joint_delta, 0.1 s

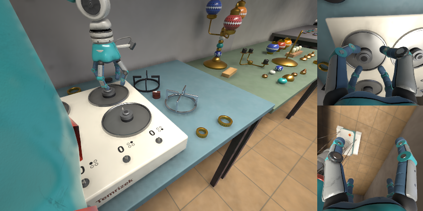R joints 94 103 -82 134 -70 85 -11, 302 -369 347, 1 1 -100, -49 -87 -1, 126, tips 0 -73 123, 72 0 123, 0 72 123, -72 0 123. L joints 27 104 -63 122 -97 51 -19, 265 496 122, 0 0 -100, 64 -77 0, 58, tips 0 36 122, 36 0 123, 0 -36 123, -36 0 123. Torso joints 536. Base. Head 52 38. Camera 128 67 343, 49 62 -61, 78 -62 0

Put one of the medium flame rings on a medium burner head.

R500501500500500500499500 L582427485498476578569502t500501501i501500500m500499500r500500500 B500500500 E499500
